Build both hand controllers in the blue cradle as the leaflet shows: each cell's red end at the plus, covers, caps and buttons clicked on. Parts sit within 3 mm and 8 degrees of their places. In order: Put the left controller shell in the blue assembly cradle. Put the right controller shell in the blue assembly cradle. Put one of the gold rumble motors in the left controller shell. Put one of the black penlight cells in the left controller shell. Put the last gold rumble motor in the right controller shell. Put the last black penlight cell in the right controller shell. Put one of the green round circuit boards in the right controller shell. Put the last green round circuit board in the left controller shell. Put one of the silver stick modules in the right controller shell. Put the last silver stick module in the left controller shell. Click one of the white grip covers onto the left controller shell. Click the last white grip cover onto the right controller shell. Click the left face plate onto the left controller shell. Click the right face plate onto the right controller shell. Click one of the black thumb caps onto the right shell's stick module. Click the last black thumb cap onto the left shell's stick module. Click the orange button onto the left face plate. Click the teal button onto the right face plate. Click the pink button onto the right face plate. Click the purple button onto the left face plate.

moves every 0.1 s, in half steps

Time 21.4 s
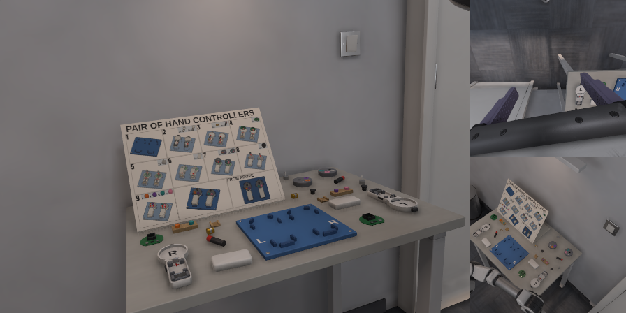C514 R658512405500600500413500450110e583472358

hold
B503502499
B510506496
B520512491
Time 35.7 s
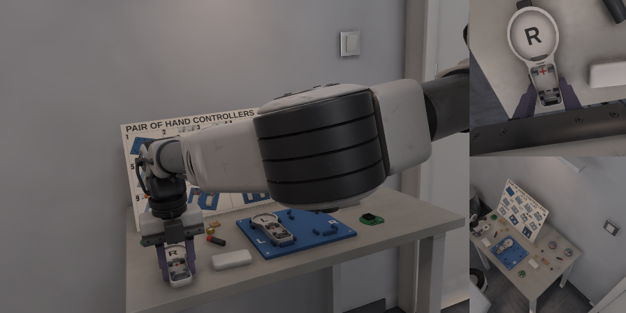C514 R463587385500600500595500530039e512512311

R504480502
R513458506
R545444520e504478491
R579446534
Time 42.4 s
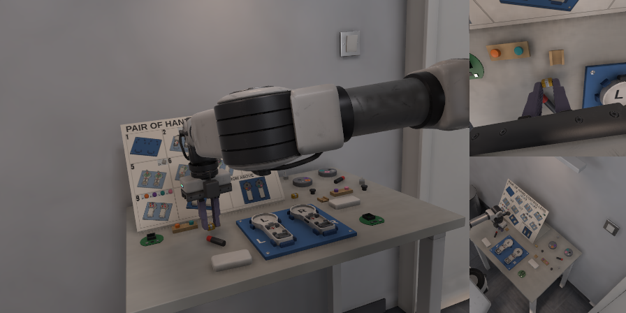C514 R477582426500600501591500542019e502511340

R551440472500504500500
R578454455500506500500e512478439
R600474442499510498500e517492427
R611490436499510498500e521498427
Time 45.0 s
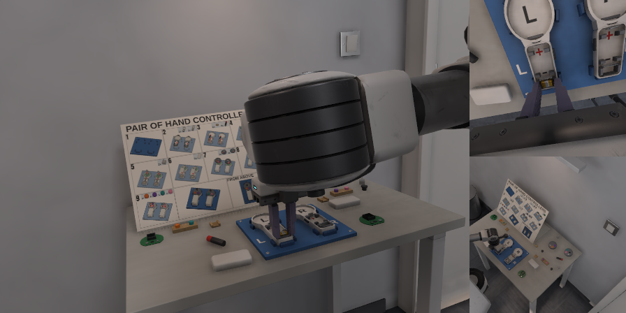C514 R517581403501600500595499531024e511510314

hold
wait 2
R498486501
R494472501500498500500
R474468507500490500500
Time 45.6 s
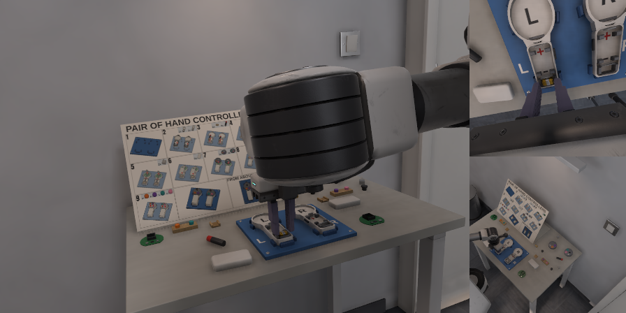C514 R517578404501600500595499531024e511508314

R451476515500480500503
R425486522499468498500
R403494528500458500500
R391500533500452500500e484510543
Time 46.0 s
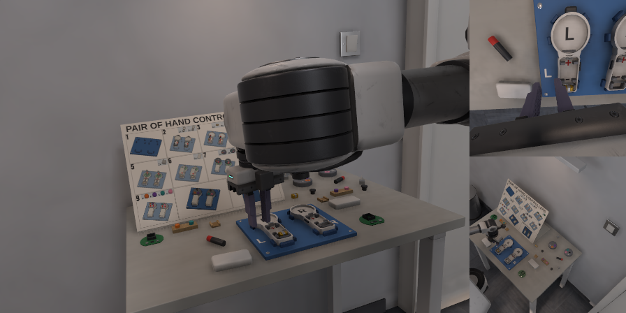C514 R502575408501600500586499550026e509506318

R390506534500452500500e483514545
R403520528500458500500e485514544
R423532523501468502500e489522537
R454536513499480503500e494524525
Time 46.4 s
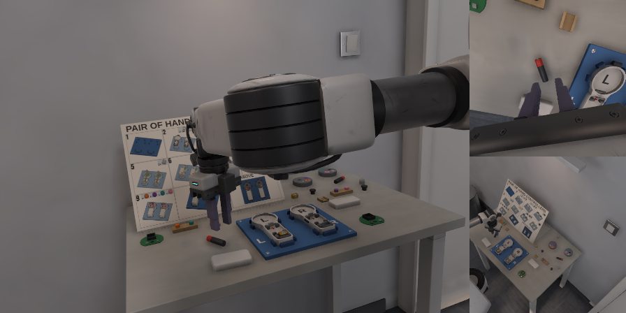C514 R482578413502600500568499573027e505510327

R481532507e497516514
R496524500e499512503
Re500504500
R500500500
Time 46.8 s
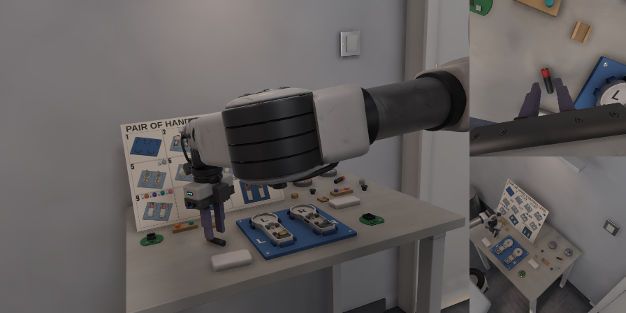C514 R480583414501600500565500576027e505512328

hold
R501504502
R501514502
R498526501
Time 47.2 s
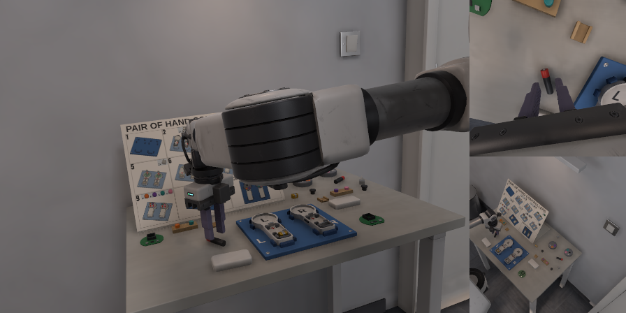C514 R480584414501600500565500576027e505513328

R498522501502498499500
hold
hold
R502500499500500500473
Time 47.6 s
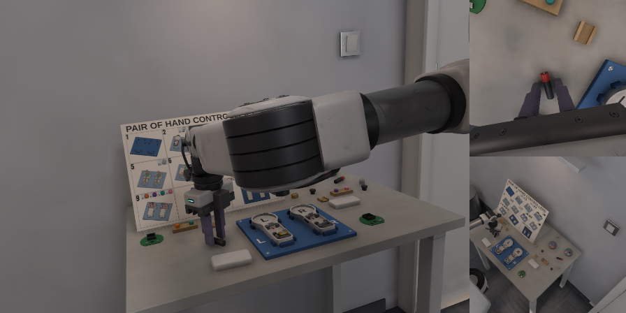C514 R480587414501600500565499576027e505515329

hold
R500500500
hold
hold
hold
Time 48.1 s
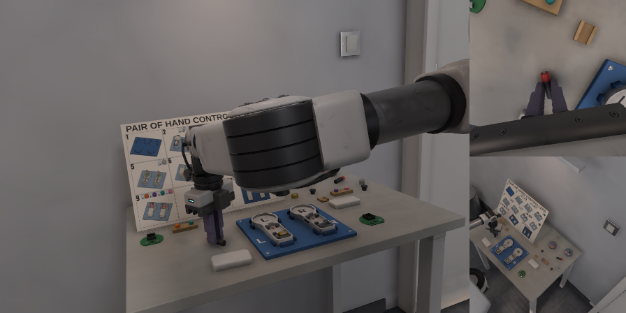C514 R480587414501600500564499576013e505515328

hold
hold
R503478501500502500500
R509456499500504500500
R534440498500516500500
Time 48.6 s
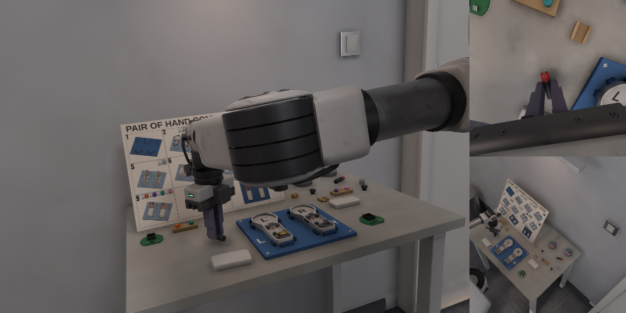C514 R480582414501600500566499575012e505512328

R562440498500528500500
R595458495500544500500
R617482493499554498500
R617500493499554498500
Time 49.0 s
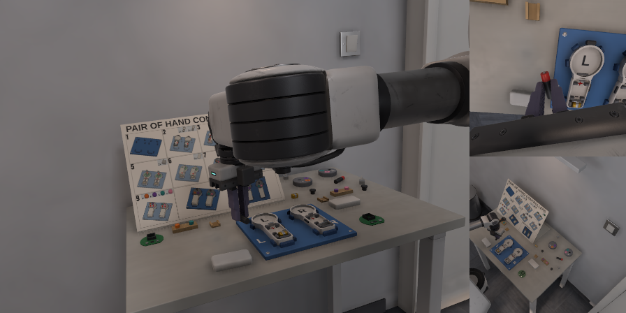C514 R498574414501600500584499554012e506507324

R600508496499546498500
R569514498501532497500
R539518500501520497500
R518514499
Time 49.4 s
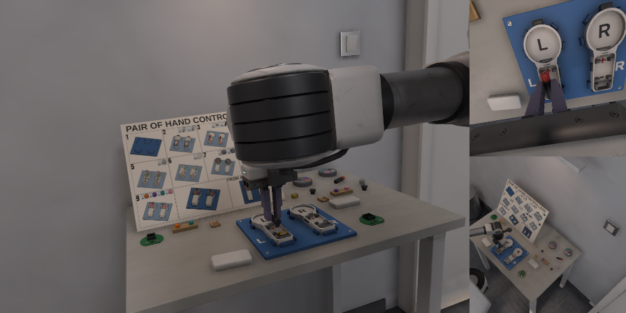C514 R514576413502600500595498532012e507507323

hold
hold
hold
R498512501498500501500
R499522498
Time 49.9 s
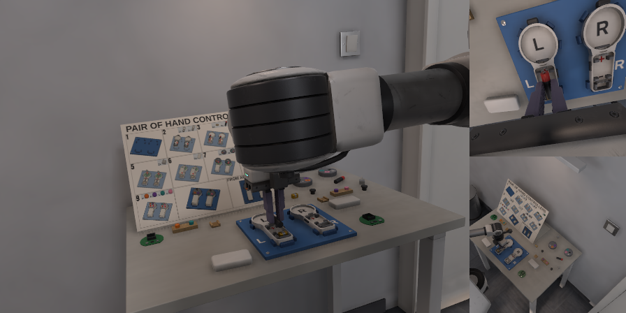C514 R514577413502600500595498531012e507508323

R500524500
R500520500
R500518500
R500520500
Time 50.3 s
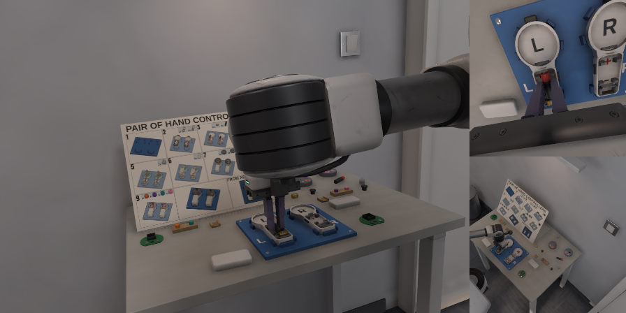C514 R514581413501600499595499531012e506510324

hold
R500514500
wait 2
R500508500499500498510e500508500
R500502500499500498505e501508497
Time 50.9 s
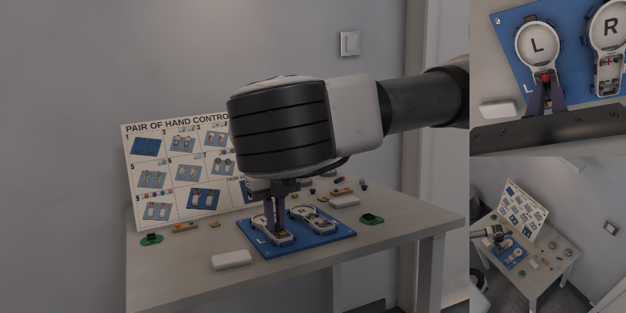C514 R514581413502600499595499531012e506510324

hold
hold
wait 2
R500500500
hold
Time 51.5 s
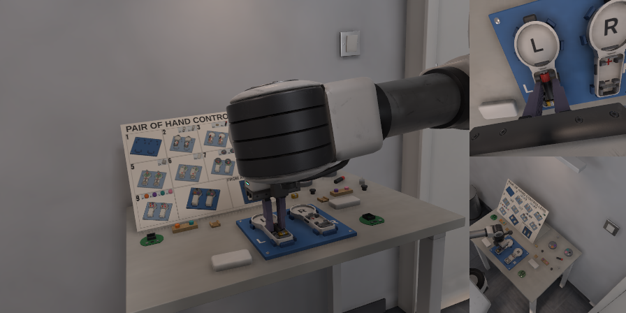C514 R514582413502600499595498531017e506511324

hold
R500484500
R501468506
R510462529501498502500
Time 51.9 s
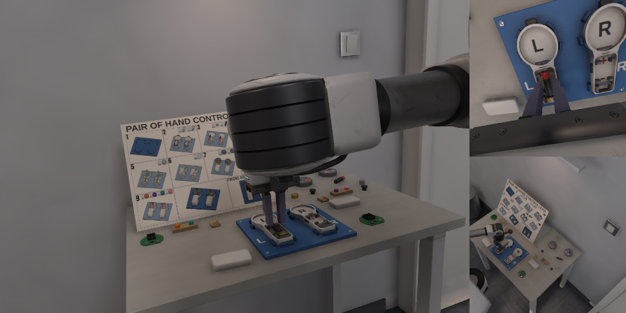C514 R515577414502600499595498531017e506509324

R522470557500496500514
R535480589500494500500
R544488611500494500500
R549494625501494502500
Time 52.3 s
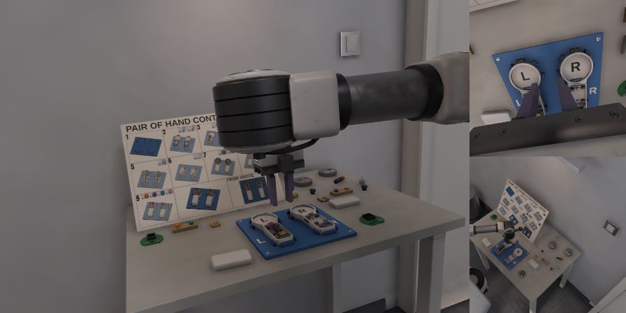C514 R522574433502600499594499534031e502507342

R549498629501492502500
R551502628501492502500
R549506625501492502500e517516630
R545514613503494501500e524518614
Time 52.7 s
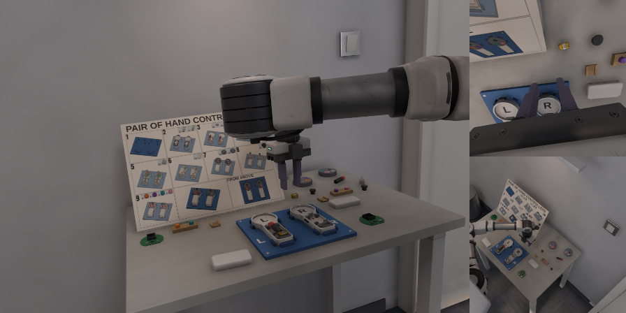C514 R532574459501600499592500540031e503509370

R538522598503494501500e526516598
R525528564e521514567
R513528534e512520532
R503516512e505508513
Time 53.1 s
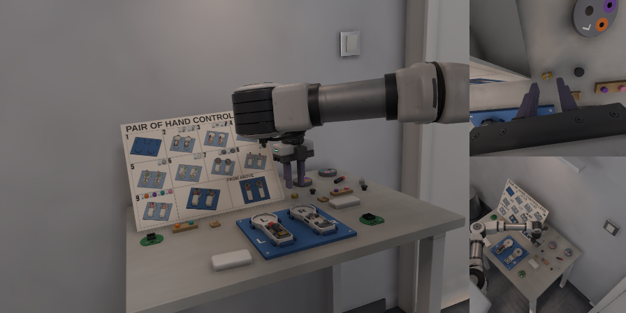C514 R537579471500600499591500541031e507512385

Re501502502
hold
hold
R499514498
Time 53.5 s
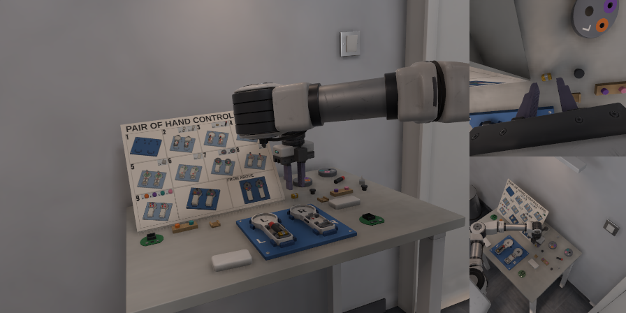C514 R537580471500600500591500541031e507512386

R497528499
R497532499
R499526498
R502514499
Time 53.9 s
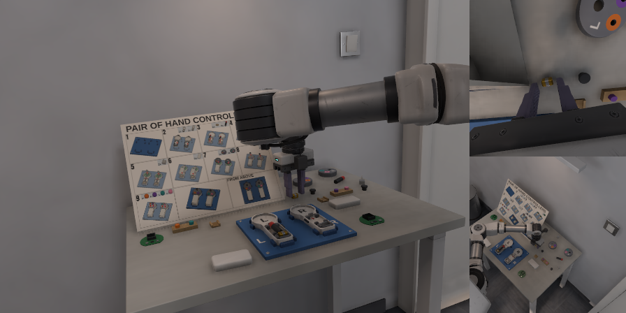C514 R536586470500600500591500541031e508515385

hold
hold
R500500500500500500468
hold
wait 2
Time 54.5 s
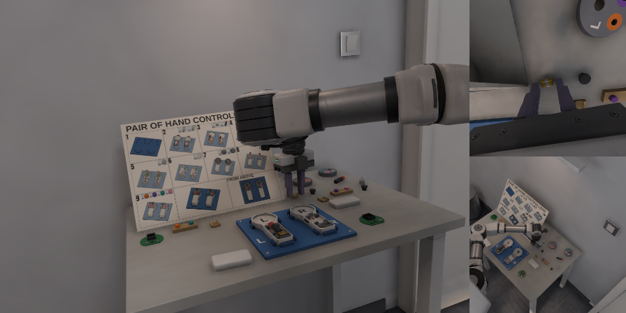C514 R536586471500600500591500541022e508515385

hold
hold
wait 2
R499480498
R499460491
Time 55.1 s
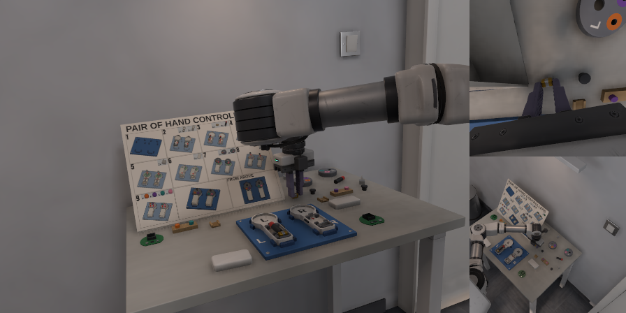C514 R536585470500600500591500541019e507514385

R503442466500502500500
R507440438
R508450409500506500500
R511468386500506500500e476486402
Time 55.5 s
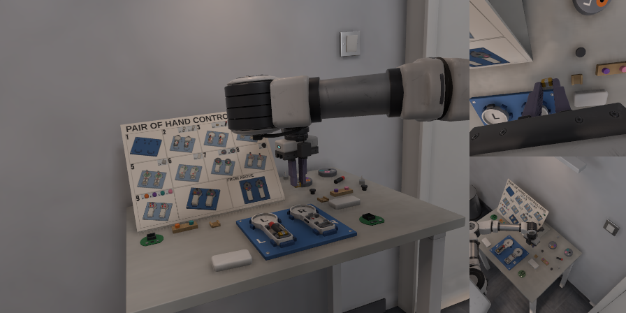C514 R537573459500600501592500540019e504508375

R511486374497508499500e482498392
R511496370497508499500
R511502370497508499500
R512506372499506498500
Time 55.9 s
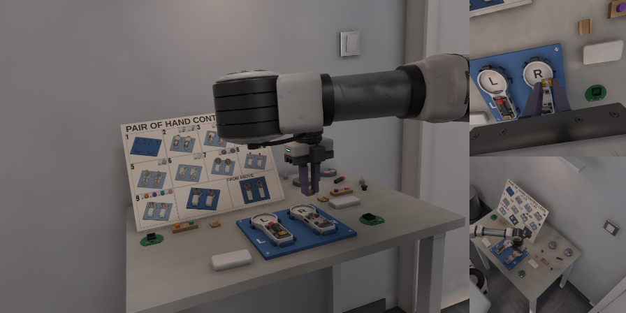C514 R540571433500600500594500535019e501507351

R513510385499506498500
R510516401497506499500
R507520433
R503520463500502500500
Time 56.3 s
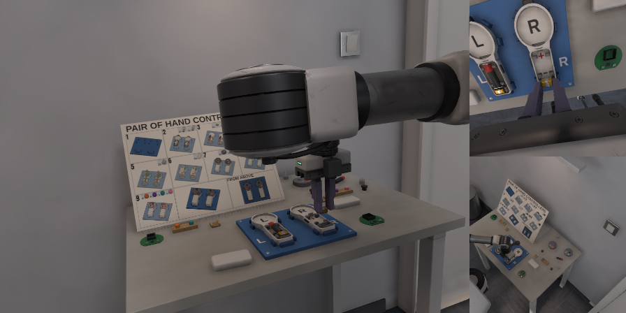C514 R542574413500600500595500531019e504507331

R502514485500502500500
hold
R500502500
hold
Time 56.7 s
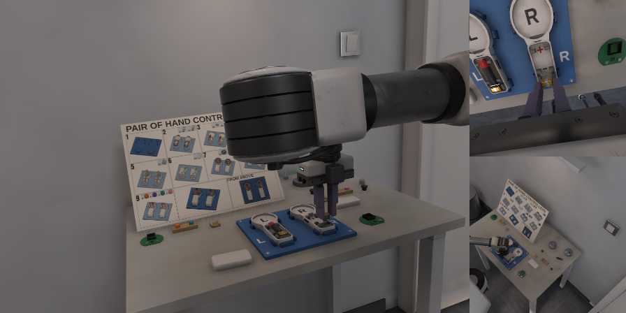C514 R542576411500600500595500530019e505507329

R500502500
R500512500
R500522500497502499500
R498524501
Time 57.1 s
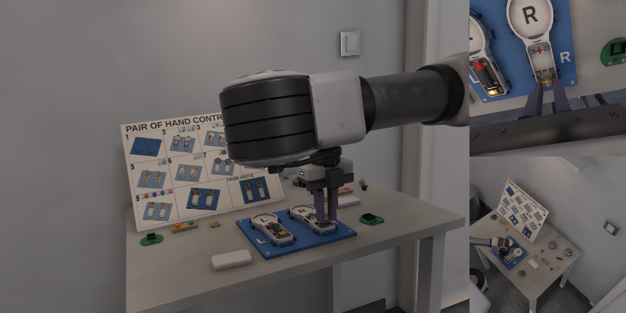C514 R542579411501600499596500529019e505508330

R498518501500502500500
R500510500
hold
hold
R498500501500500500510
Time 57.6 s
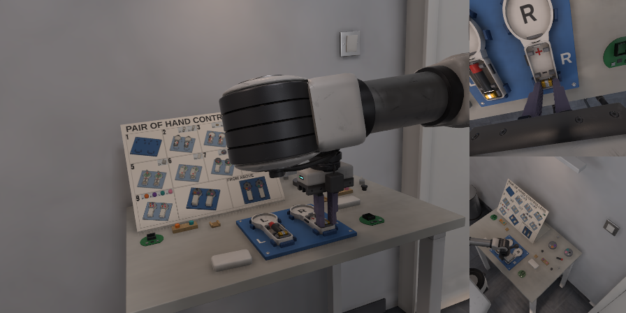C514 R542581411500600499596500529019e505510330

R498500501500500500505
hold
hold
hold
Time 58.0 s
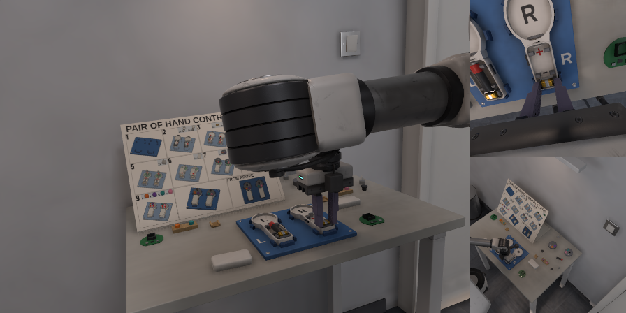C514 R542581411500600499596500529024e505510330

hold
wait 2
R502482503
R504466511500504500500e498490515
R516460539500514500500
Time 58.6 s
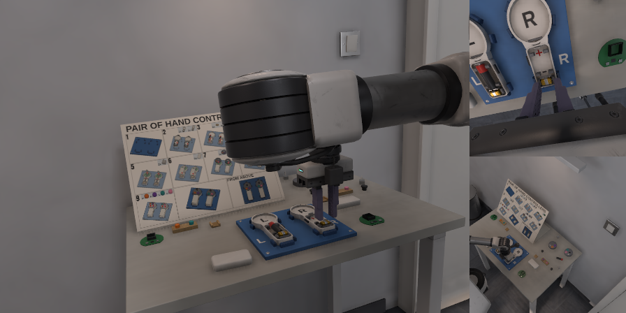C514 R543576413500600499596500527024e504508331

R529468571500526500503
R543478603500538500500
R551488621500544500500
R555494630502546499500
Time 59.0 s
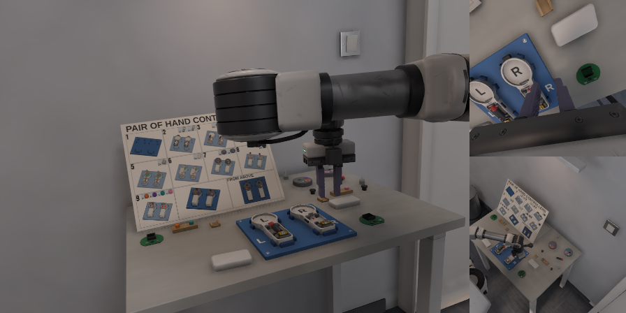C514 R551572434500600499600500500027e501507355

R555498630502548499500
R555500630502548499500e533508644
R556500632500548500500e542508636
R556500632500548500500e552506630
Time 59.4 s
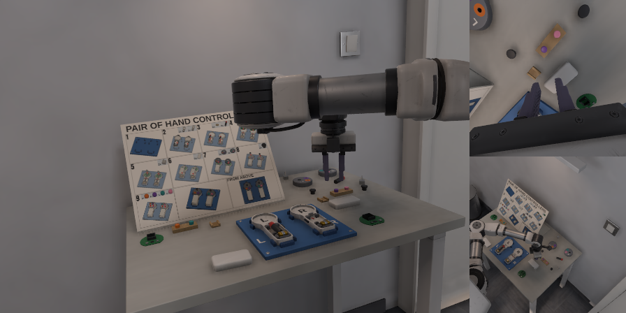C514 R563572461500600498594499466027e507508386

R555500630502548499500
R553506631502548499500
R551514628502548499500
R546530612503542501500
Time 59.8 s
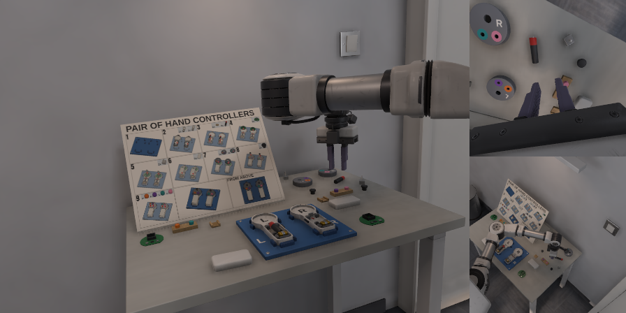C514 R574574488501600498577498437027e522509411

R537542592503534501500
R521544558503520501500
R508540528502510499500
R498526508
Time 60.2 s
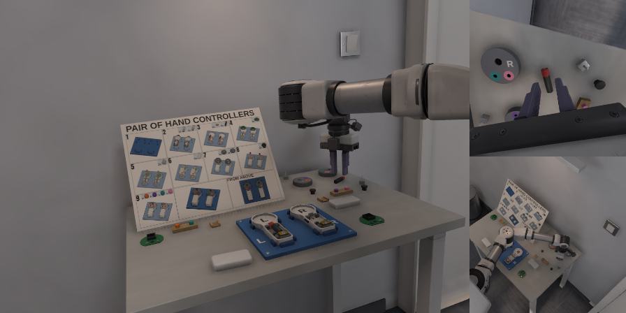C514 R578582498501600499568499427027e532513421

hold
R497502499501500502500
hold
R500502500
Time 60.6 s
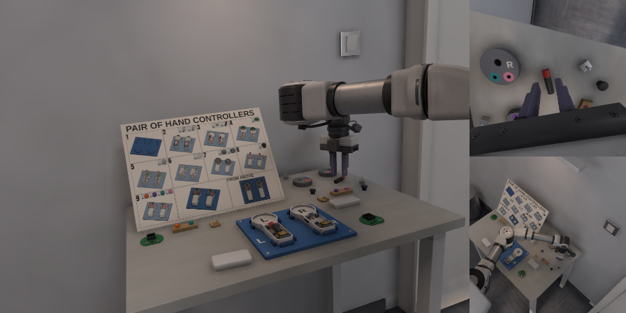C514 R578583498500600499568500427027e532514421

R500514500
R499526498500500500473
R499522498
hold
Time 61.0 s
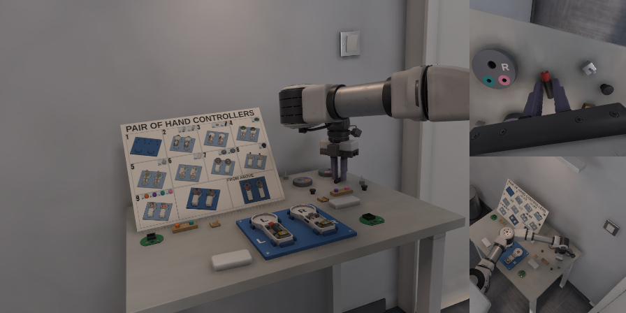C514 R578587498500600499568499427013e532515421

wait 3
R500500500
hold
hold
R499480498
R495458491500496500500
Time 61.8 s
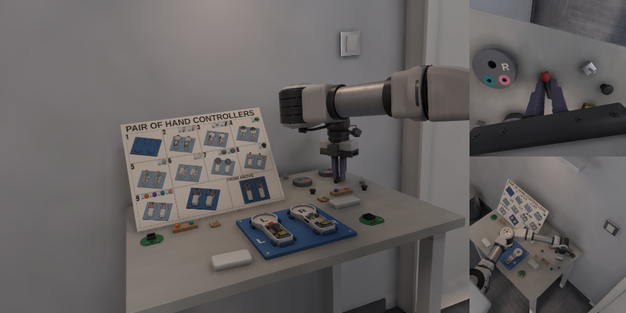C514 R578585498500600499568500427012e532515421

R484440470500488500500
R472436445500478500500
R458446418500466500500e437478433
R447464396498456501500
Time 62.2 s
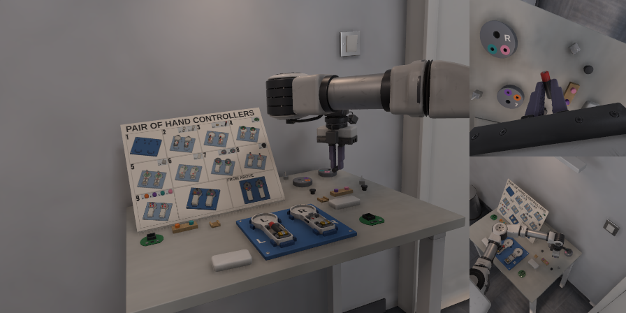C514 R572573488500600500578500438012e523509412

R442482383497450499500
R441494382499450498500
R441500382499450498500
R440502380498450501500
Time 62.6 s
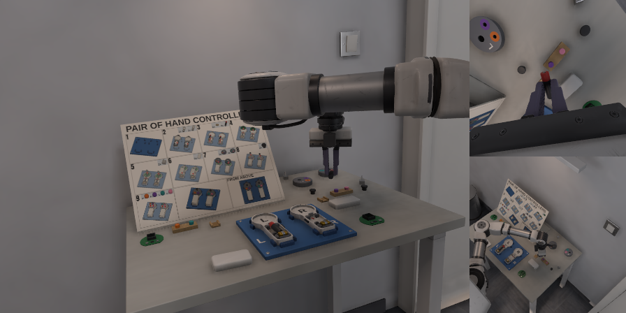C514 R560571464500600500595500469012e509507389

R440502380498450501500
R441502379497450499500
R441504382497450499500
R443508385498452501500e487504361
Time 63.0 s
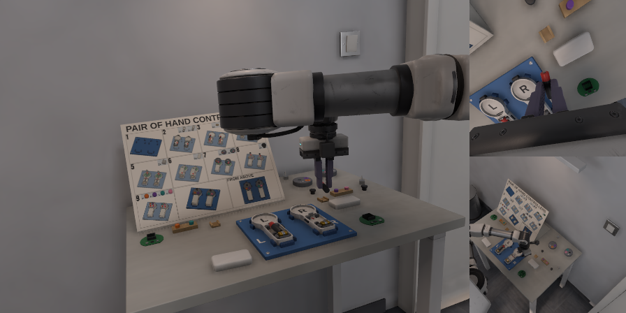C514 R548571439500600500600500504012e502506362

R450514397498458501500
R458520415500466500500
R472524445499478498500
R484524470500488500500
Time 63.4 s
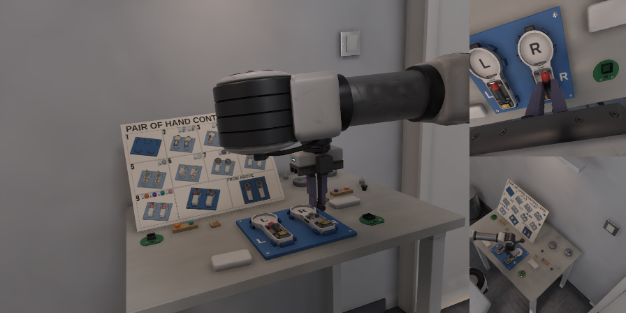C514 R540574422500600500596500528012e502508340

R496516489498494501500
hold
R498502501
hold
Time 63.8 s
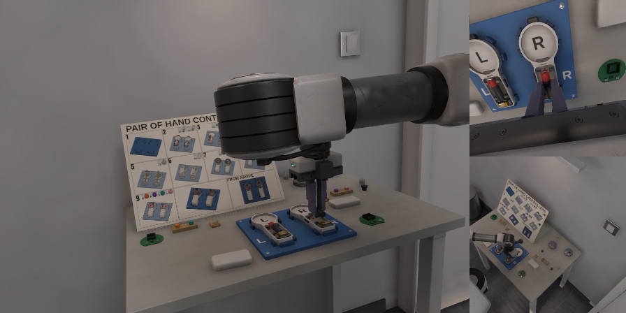C514 R539577420500600499595500531012e503509338

hold
R500510500499502498500
R500520500
R500524500
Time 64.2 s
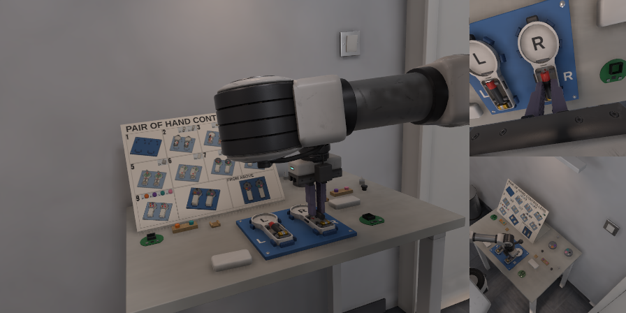C514 R539579420501600498595500530012e503510339

R500520500
R500518500
R500522500
hold
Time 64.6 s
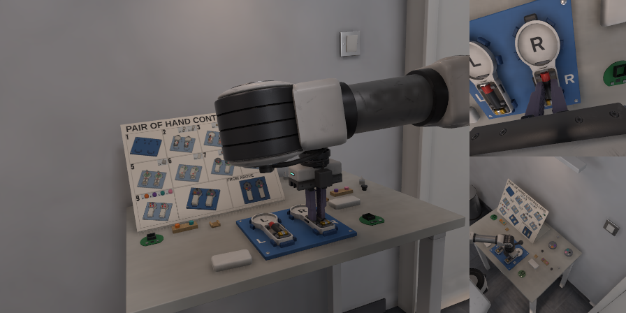C514 R539581420501600499595500530012e503511339

hold
R500508500497500499510
R500502500497500499505
hold
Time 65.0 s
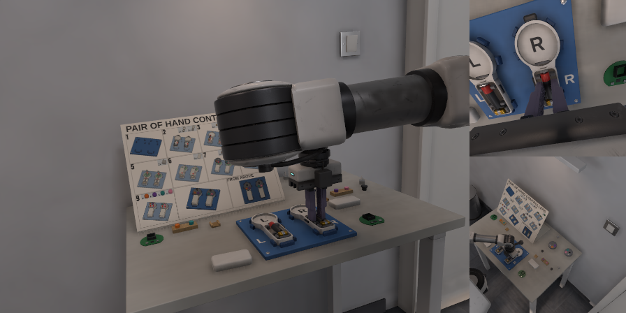C514 R539581420501600498595500530020e503511339

hold
hold
hold
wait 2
R500484500
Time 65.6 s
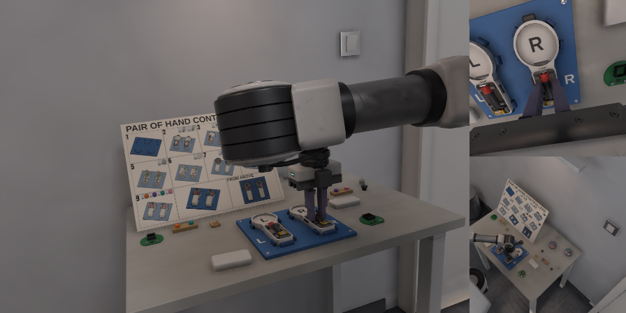C514 R539581420501600498595500530017e503511339

R508468502
R534464505
R567474511502500499516
R601488516e494510571
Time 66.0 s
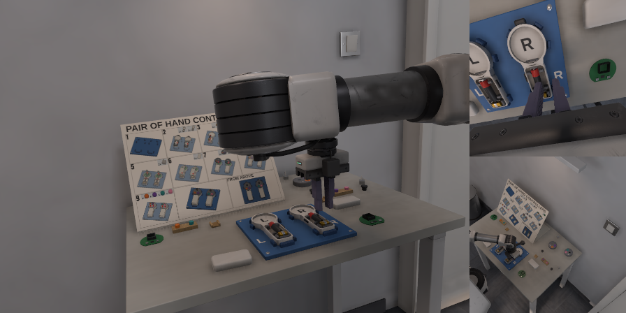C514 R546575421501600498595500530017e502508343

R623498519503502501500e497520600
R621516519
R600534515
R562542510
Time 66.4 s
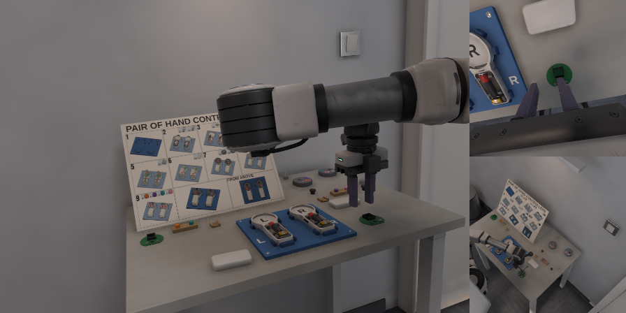C514 R569578425500600499596500529033e502513365

R528538504
R508524502
hold
R500500500
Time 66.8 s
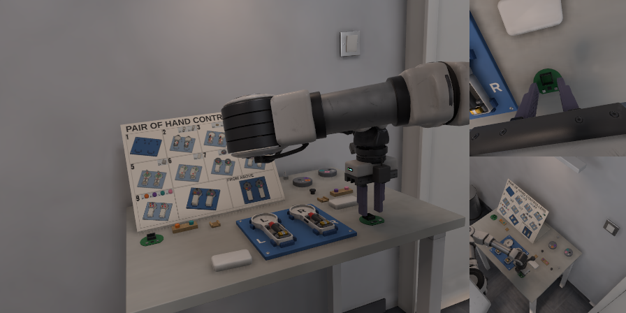C514 R573583425501600499596500529033e503516369

hold
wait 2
R500516500
R499528498500498500466
R500524500
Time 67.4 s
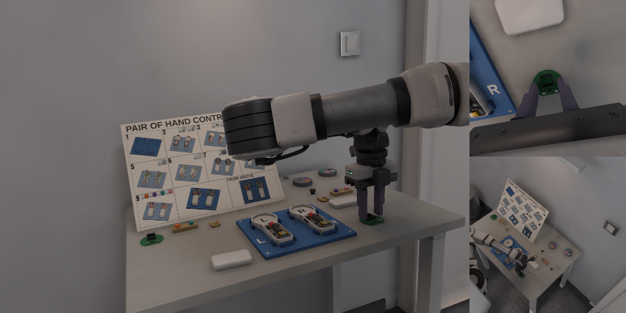C514 R573586425501600499596500529033e503517368

hold
hold
hold
hold
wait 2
